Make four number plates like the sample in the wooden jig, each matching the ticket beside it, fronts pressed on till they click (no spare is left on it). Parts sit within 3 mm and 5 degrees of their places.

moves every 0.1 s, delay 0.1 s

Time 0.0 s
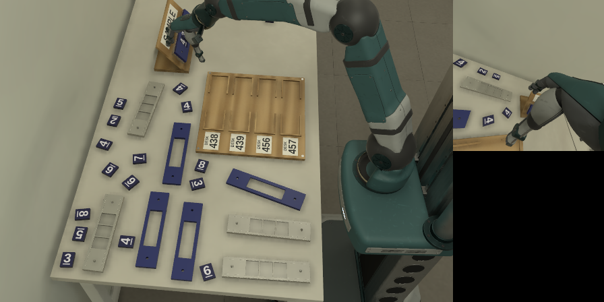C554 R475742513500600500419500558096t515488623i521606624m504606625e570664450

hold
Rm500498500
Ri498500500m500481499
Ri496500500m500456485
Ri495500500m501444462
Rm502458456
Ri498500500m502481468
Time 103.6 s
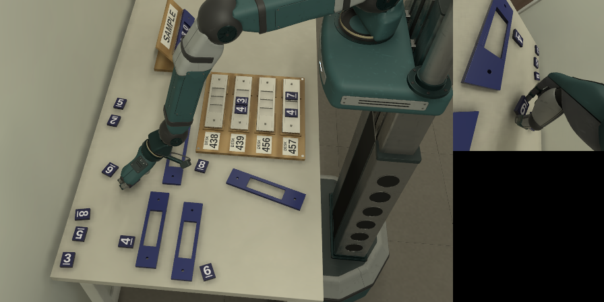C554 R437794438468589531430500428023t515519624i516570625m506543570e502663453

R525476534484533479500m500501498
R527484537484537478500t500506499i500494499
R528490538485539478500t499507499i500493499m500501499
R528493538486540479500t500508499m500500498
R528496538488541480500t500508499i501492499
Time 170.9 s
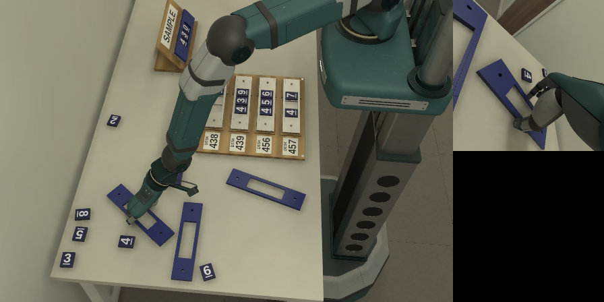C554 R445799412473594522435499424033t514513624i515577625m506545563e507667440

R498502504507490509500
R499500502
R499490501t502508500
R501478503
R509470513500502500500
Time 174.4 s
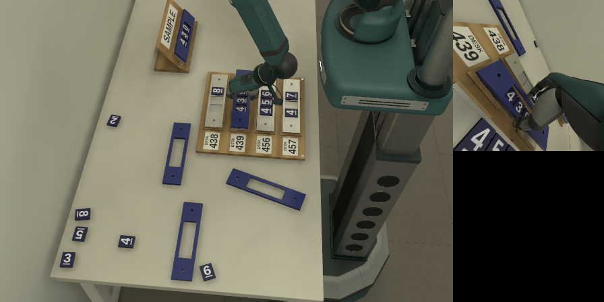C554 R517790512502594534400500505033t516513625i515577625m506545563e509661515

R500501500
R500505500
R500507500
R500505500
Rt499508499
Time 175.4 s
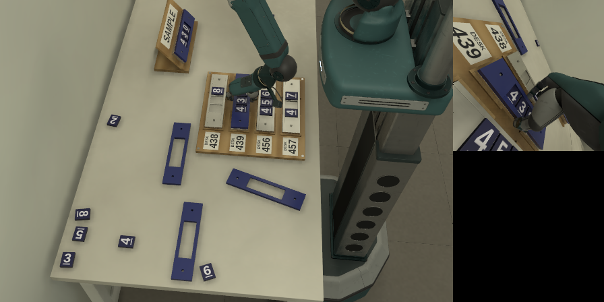C554 R517793512502594534400500505033t515513625i515578625m506545563e509663515

R500498500t500497500i500503500
R499496499500499500500t500495500i500505500
R497489495t500493500i500508500m500499505
R493483489498498501500t500496500i500506500m500499507
R483484474495496503500m500499507
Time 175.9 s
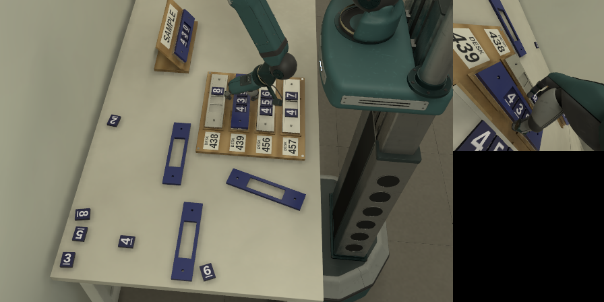C554 R516790511501594534400500504041t515508625i515583625m506544564e508661514

R474488459492493504500m500500506
R468492450491492503500
R465494446490492503500m500500503
R465496445489494503500
R464498444488495502500
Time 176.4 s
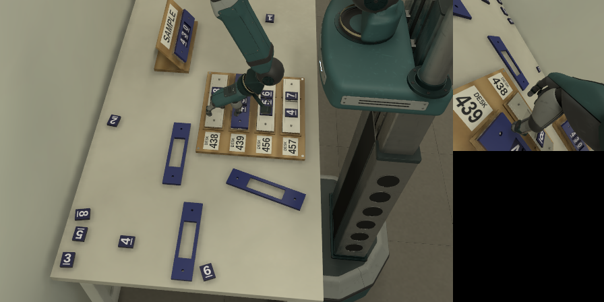C554 R500784487492598519401494492044t515506625i515587625m506543574e501652491

R463499444488496502500
R464498444488497501500
R465499444488498500500
R464499444488500500500
R464500444488501499500
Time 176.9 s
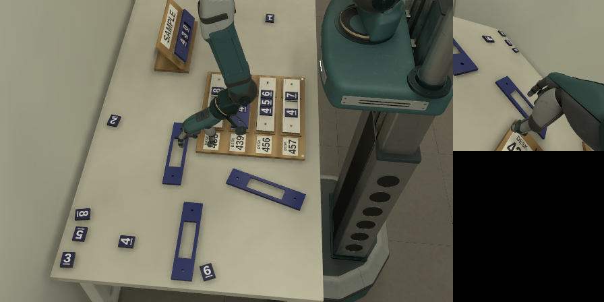C554 R481784457490599497401490489044t515506625i515587625m506543574e501647466

R465500445488501499500
R465500445488502499500
R465501445488503498500
R465502446489504497500
R464503446489504497500
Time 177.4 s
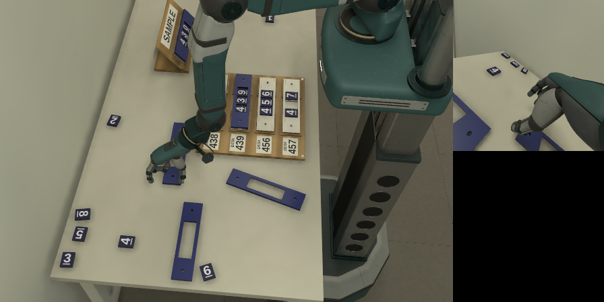C554 R462784427493597476400492495044t515506625i515587625m506543574e504648450

R465506446489505497500
R465508447489505497500
R467511452490505497500
R471514458491505497500
R480516471493504498500
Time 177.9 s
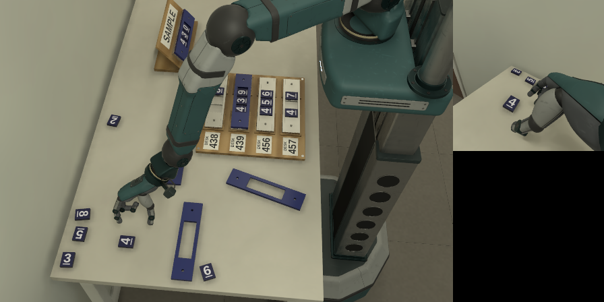C554 R444789399497591459400499505044t515506625i515587625m506543574e507661439

R489516484496502500500
R495511495498501501500
hold
hold
R500500501500500500500
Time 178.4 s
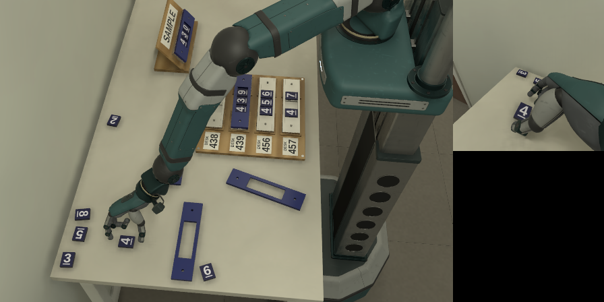C554 R439794392496589454400500508044t515506625i515587625m506543574e509672437

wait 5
R499499500
hold
hold
hold
R500508501t500510500i500488500
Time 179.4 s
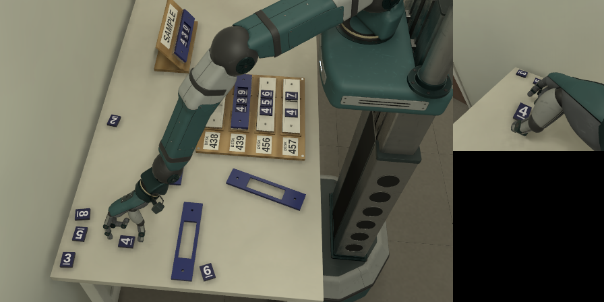C554 R439794392496589454400500508044t515506625i515587625m506543574e509672437

R500515501
R500515501t500510500i500488500
R499509501t500509500
R500504501t500509500i500495500
Rt499500500
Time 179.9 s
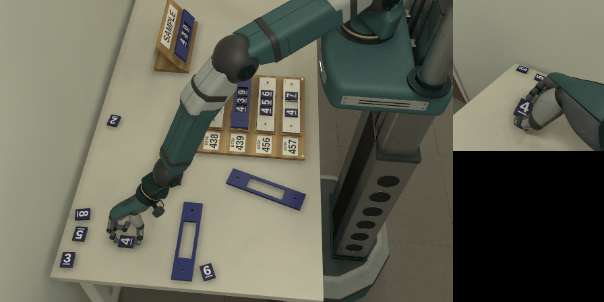C554 R439799392496589454400500508028t515516625i515574625m506543574e510678438

Rt499505499i500491499m500500497
Ri501491498
R500502500502498500500t500508498i501491498m500500497
R499501498512488501500m500500497
R499500497523476501500m500500497
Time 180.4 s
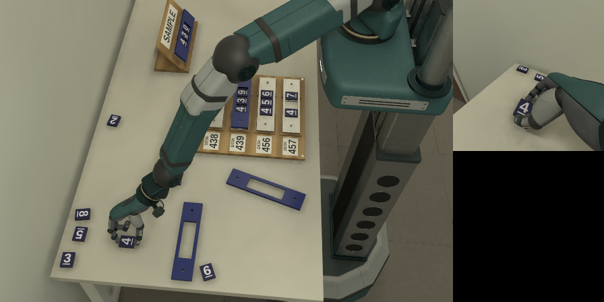C554 R439799392497589454400500508023t516519625i515569625m506543572e510678438

R499500496526470503500t498506499i500494499m500500497
R500500496524469505500t497507499m500500497
R501501496522469508500t497506499m500500497
R502501497520470510500t498507499i501493499
R503501497518470512500t500506499m500501498
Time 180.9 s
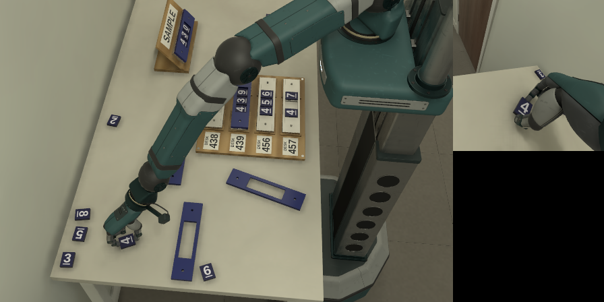C554 R439799392501600496410500457022t516519624i515570625m506543567e511678436

R504502497518470514500t500507499
R505503497517469518500i501492499
R505503498515472519500m500501499
R504503499510482513500
R502500500t501507500
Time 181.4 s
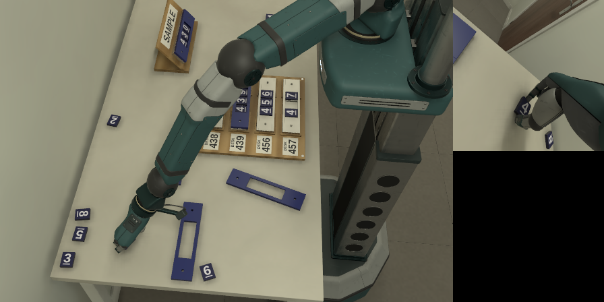C554 R439799391472594519442499418023t515519624i515570625m506544565e513677433

R501491500
R501480502
R506471512499503499500t500506499i501495499
R512468526499505498500t500505499m500499502
R520478542498508498500i501496499m500499503
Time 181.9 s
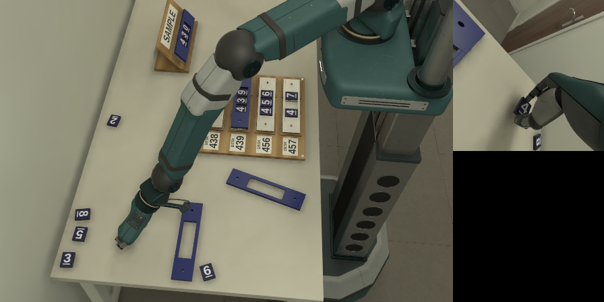C554 R441792393463590521450500413024t515519625i515569626m506545564e511668432

R526490555498510497500
R528497560498512497500t501506499i501495499
R528499562497513497500i501494499
R529500563497514497500t501507499i501493499m500500499
R529501564498515497500t500508499i500492498m500500498
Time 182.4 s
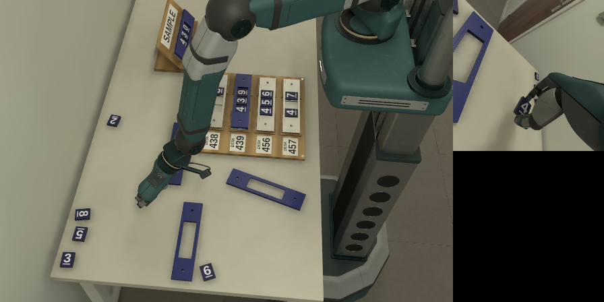C554 R454786420471593523435499424023t516519624i515570625m506544567e507651442

R528501564498515497500
R528500563497516497500m500501498
R528500563497517497500t501507499
R528500564497518498500
R529500565497519498500
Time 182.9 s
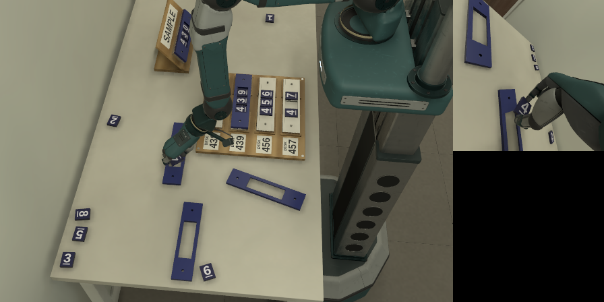C554 R470786452483595524416499445023t516519624i515569625m506545564e502646458

R529500564497520498500
R529500564497521498500
R529501564497522498500
R530502564497523499500
R528504561498522499500
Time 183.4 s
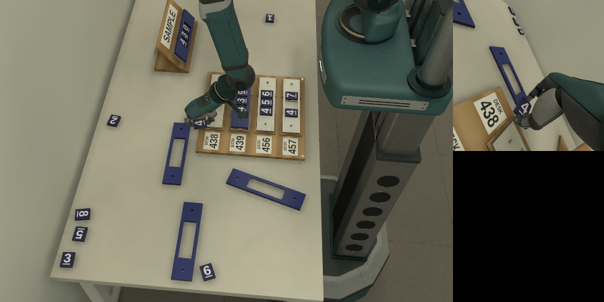C554 R486786485495597523402499480023t516519624i514569625m506545564e501647484

R522511547498517499500
R514516531499512499500
R507512517500506500500
Rt499506499i501494499
Rt499505499
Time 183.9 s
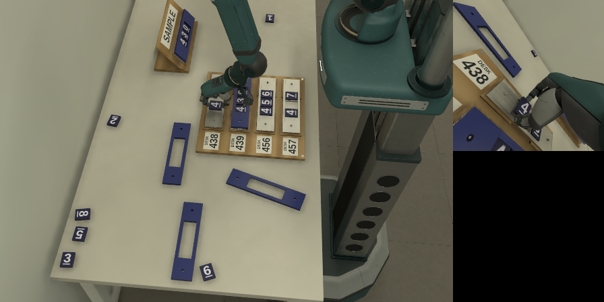C554 R496790504502598519400500507023t516519624i514569625m506545564e504652503

Rt499504500i501496500m500499502
hold
R499502500502498500500m500499503
R498505500503496500500
R498506499
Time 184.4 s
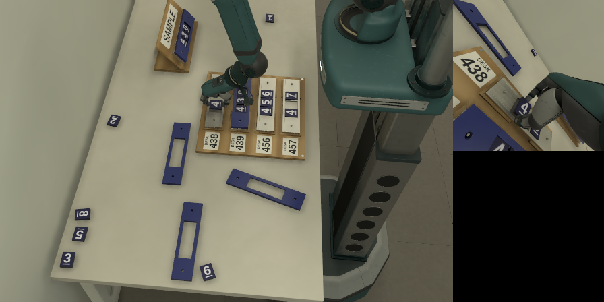C554 R496791505501598520400500507024t515518625i515570626m506544566e504653503

R498505500
R500503500
hold
hold
hold
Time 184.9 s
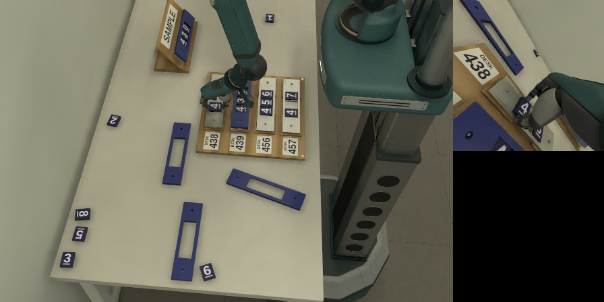C554 R495793505501597522400500504023t515518625i515570626m506544567e504655503

hold
R500500500499501500500
R500500500498502500500
Rt501505499m500500501
hold
hold
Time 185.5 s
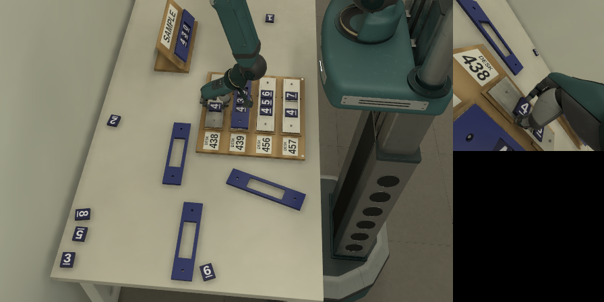C554 R495793505501598521400500506023t515518625i515570626m506544567e504655503

hold
hold
R500500499
hold
hold
hold
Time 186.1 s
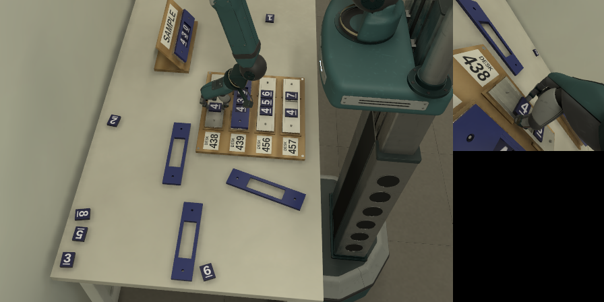C554 R495793505501598521400500506023t516519624i515570626m506544568e504655503

Rt500502500i500498500
R501499500t499500500i500499500
R501498500t500498500i500502500
R500496499t500496500i500504500
R502488495500499500500t500490500i500513499m500500502
R505480487501496500500t500479500i500523499m500500504
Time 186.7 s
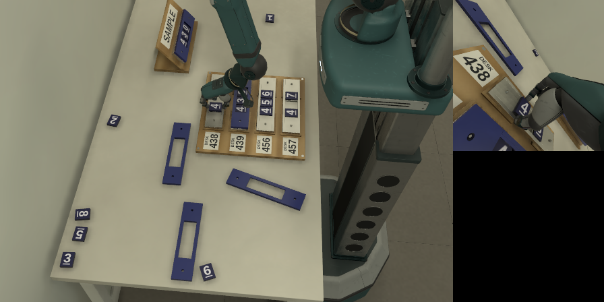C554 R495793505501598521400500506025t515517624i515571626m506544568e504654503

R512480467502488500500t500485500m500500505
R521486448503481500500i500511500
R526492438504476501500m500500502
R529496437504474501500m500500501
R530499440503473501500m500500501
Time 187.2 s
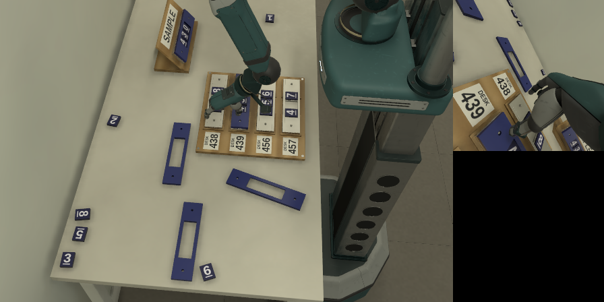C554 R503784485495597525402500480055t515500625i515595625m506544573e500650486

R530501443503473502500
R530502446502474502500
R530502449502474501500
R530504452502474501500
R529506455502474502500
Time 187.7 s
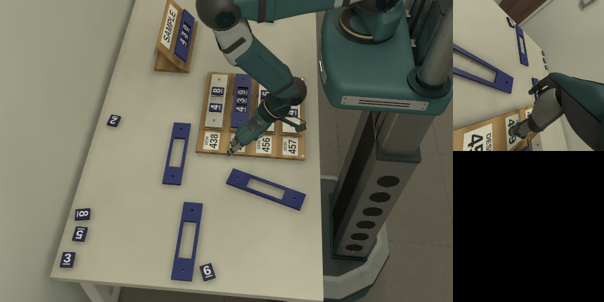C554 R518784457480595525423500437055t515499624i515594626m506544574e503658452

R529510457501474502500
R529514460501476502500
R523519469500481502500
R516522479500488501500
R509515489500494500500
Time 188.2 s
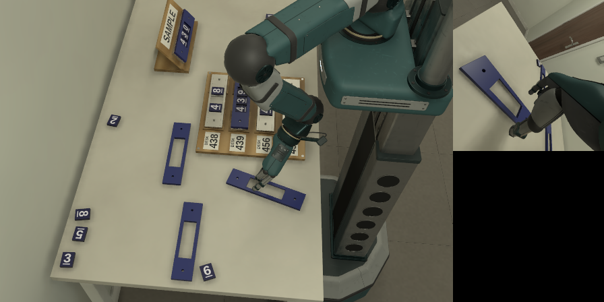C554 R532790436467593516456500410055t515499624i515594626m506544574e517668423

hold
hold
R501500499
R500500499500500500500
R500500500
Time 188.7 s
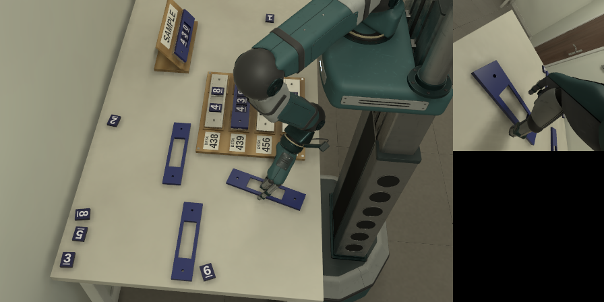C554 R534794433466593514461500408055t515499624i515594626m506544574e521671420

R500504500t500511500i500489500
R500512501
R500515501t500511500i500490500
R500512500t500510500i500491500
R500506500t500502500i501497500
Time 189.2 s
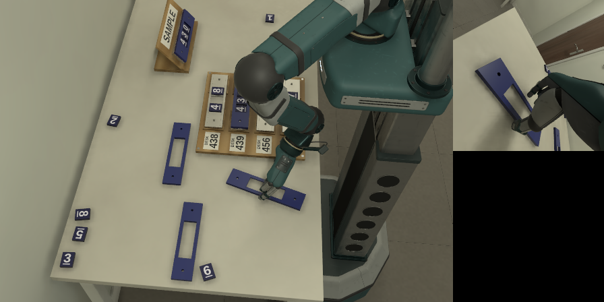C554 R534798434466593515461500408039t515509625i515584626m506544574e521675420

R500502500t500502500i500497500
R500502500t501502500i501496500
Rt501503500
Rt501500500i501499500
Rt501504499i501495499m500500499
Rt501507499i501492499m500500497
hold
Rt501508500i501492500m500500497
Rm500500497
hold
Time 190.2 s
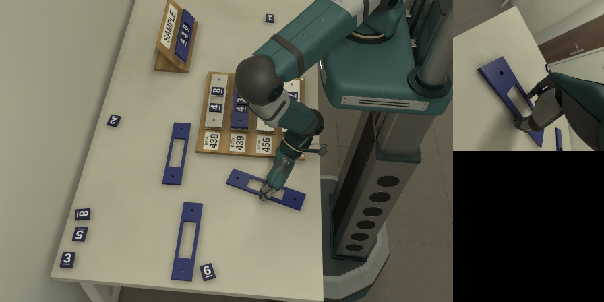C554 R534799433466593514461500408033t514514624i515579625m506544571e521676420

Ri501491499m500500497
R501502501501497503500
R502502501503491508500m500500497
R503503501504486513500
R503503500504484515500m500500497
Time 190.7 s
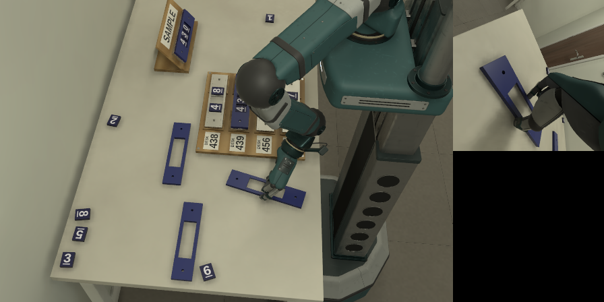C554 R534799434458590513469500405032t515514624i515578625m506544566e522678420

R502503500503487513500
hold
R501494499500498502500
R501481499
R497470507500504500500
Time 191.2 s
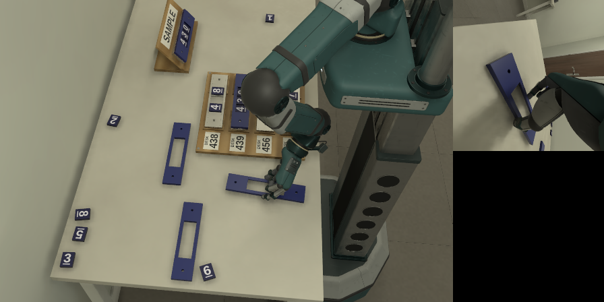C554 R534797434444582510483500401032t515514625i515578625m506544564e525684420

R492464521499511499500
R488470534499518498500
R486483543499522498500
R487493546499524498500
R490498547499524498500
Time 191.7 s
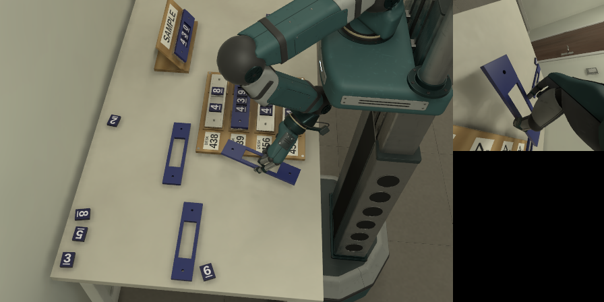C554 R530784449451584523457499410032t515514625i515578625m506544564e513673432

R493500546499524498500
R496500546499525498500
R498499545498525498500
R500499544498524499500
R502500544499524499500
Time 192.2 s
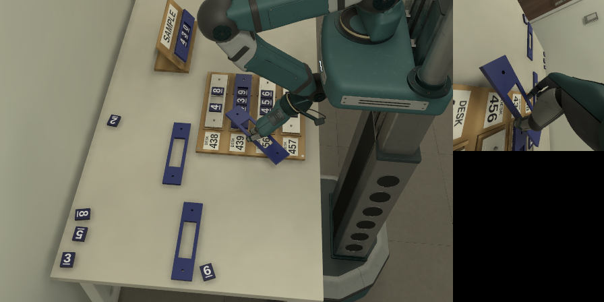C554 R528784473469587538422499438032t515514625i515578625m506544564e501674464

R504500544499524499500
R507500543498524499500
R509500542498524499500
R511502542498524499500
R512505542498524499500
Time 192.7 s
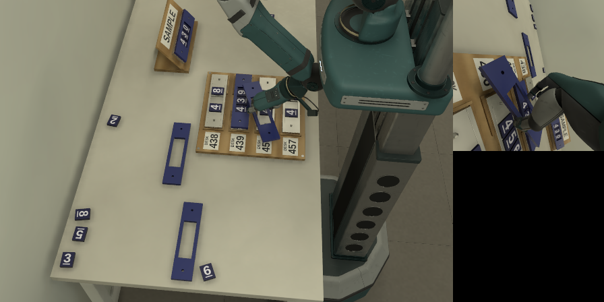C554 R532784496490589545402500478032t515514625i515578625m506544564e504673499

R512509537499521500500
R510515528499515500500
R507514517500509500500
R504507507
R501501502
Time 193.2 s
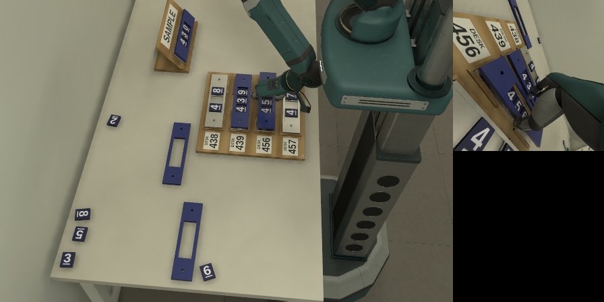C554 R537790511503590544400500507032t515514625i515578625m506544564e515675522

Rt499508499m500501499
hold
R500501500
R499502500
R499503501
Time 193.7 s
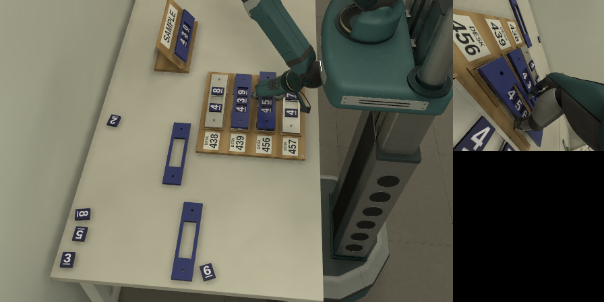C554 R537790511503590544400500507033t514514624i515578625m506545563e515675523

R499504501
R500505500
R500505500
R500504500
hold
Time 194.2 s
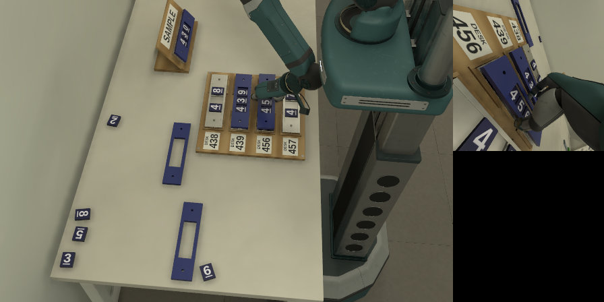C554 R536792511503590544400500507033t513514624i515578625m506545563e515677523

Rt502508499
hold
hold
hold
R501501499499501500500
hold
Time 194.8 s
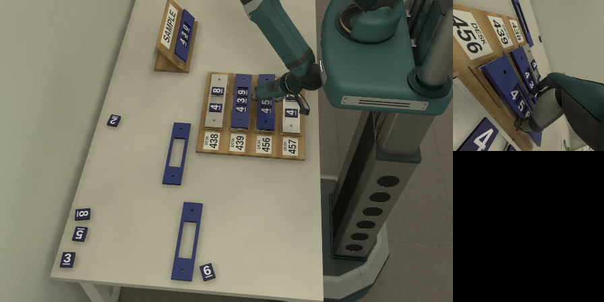C554 R536792511503590544400500507032t513514624i515579625m506545563e515677523

R500501500
hold
R500500500
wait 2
Rt501504500i501496500
R500499500t499500500i500500501
R500498500t500498500i500502500
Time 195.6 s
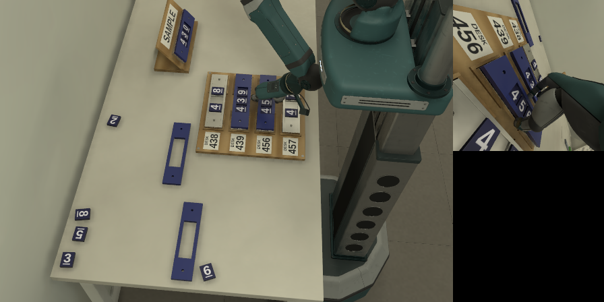C554 R537793511503590543400500508033t515513624i515579625m506545563e515677522

R500496500t500496500i500504500
R499486501t500494500i500507499m500499503
R497474502t500495500i500505500m500500506
R489464505499500500500m500498507
R479459508498500501500t501500500m500500506
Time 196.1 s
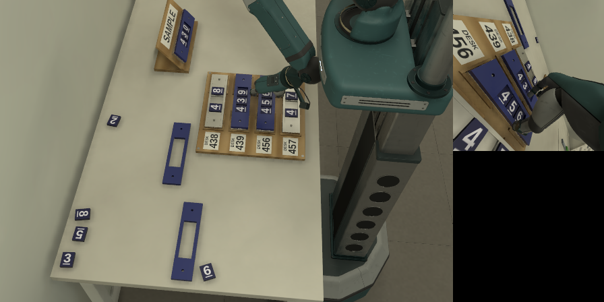C554 R536785511503590543400500508042t514508624i515586625m506544567e514671523

R468461511497500501500m500500505
R459465513497500502500
R451468510495500503500m500500502
R446468502493499503500m500500501
R448469485491499504500m500500501
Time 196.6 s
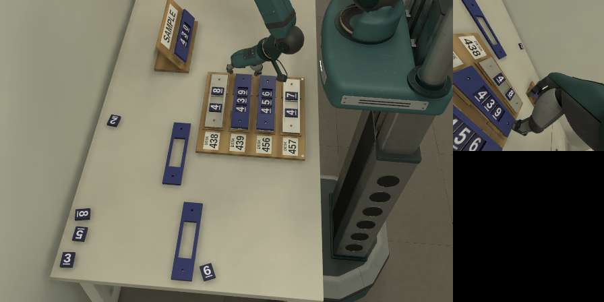C554 R515765516500593537400497508042t515508624i515586626m506544573e513638517

R454472468488499505500
R463479453485500505500
R471486443483501504500
R476493438480504504500
R477497438478507503500
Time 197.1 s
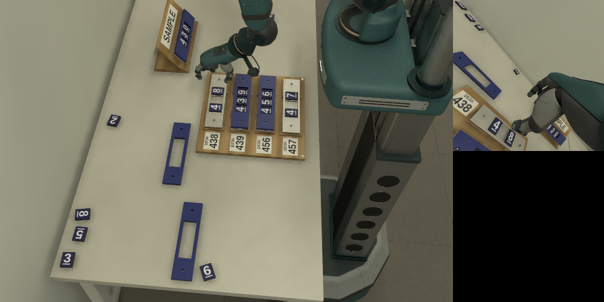C554 R495754498493599515401492509042t515508624i515586626m506544574e513617495

R476500439476510502500
R476501441476512501500
R480501452479511500500
R485501465484510499500
R492501481491506499500
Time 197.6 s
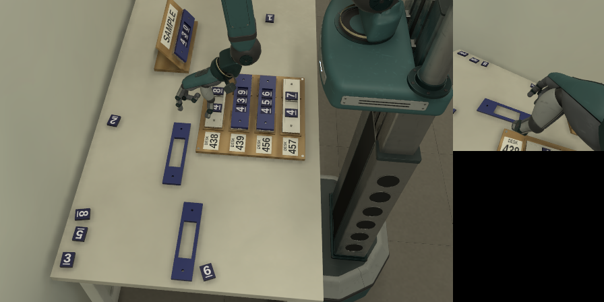C554 R482754465489596474405498531042t515508624i515586626m506544574e511617474

hold
R500500498499500500500
hold
hold
hold
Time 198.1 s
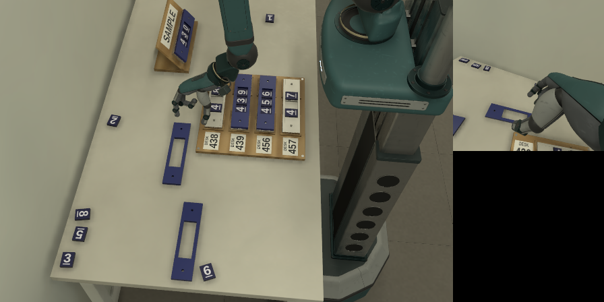C554 R481754461489594469406500534042t515508624i515586626m506544574e511617471

B497500507
B492500520
B486500535
R502499499 B480499548
B476499558
